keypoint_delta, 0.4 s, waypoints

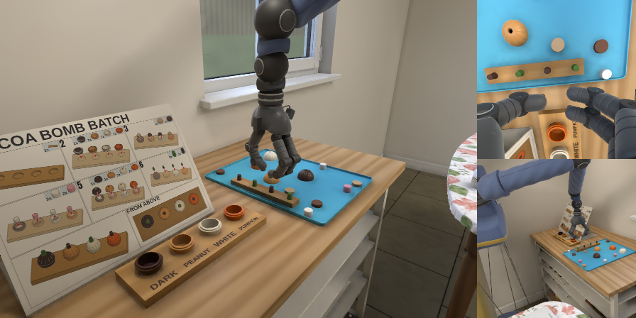R 75 319 702, 1 100 0, 62 0 -78, 27, tips 0 -25 159, 15 23 160, -15 24 160. Base. Camera 415, -1 37 93, 100 1 0

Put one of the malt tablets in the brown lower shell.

R559519551495500489506500513t500500500i500500500m500500500 B500500500
